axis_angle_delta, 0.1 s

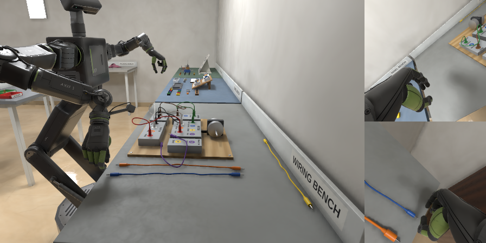R 317 -534 30, 0 0 -100, 18 -98 0, 11, tips 17 28 106, 17 65 108, 6 43 75, -10 40 66, -21 39 60. L 361 317 235, 1 0 -100, -100 1 -1, 22, tips 15 -29 124, 23 -65 125, 6 -65 125, -10 -40 66, -22 -39 59. Base. Camera 608 -1152 407, -6 94 -33, 100 7 0

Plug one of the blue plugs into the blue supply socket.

right position: 0.0 0.0 -0.9; rotation: 0.00 0.04 -1.00 1.0; gripper: 1.1; thumb: 0.0 0.0 0.0; index: 0.0 0.0 0.0; middle: 0.0 0.0 0.0; ring: 0.0 0.0 0.0; little: 0.0 0.0 0.0
left position: 0.0 0.0 0.0; rotation: 0.08 0.94 0.34 0.1; gripper: 2.2; thumb: 0.0 0.0 0.1; index: 0.0 0.0 0.0; middle: 0.0 0.0 0.0; ring: 0.0 0.0 0.0; little: 0.0 0.0 0.0
base: 0.0 0.0 0.0
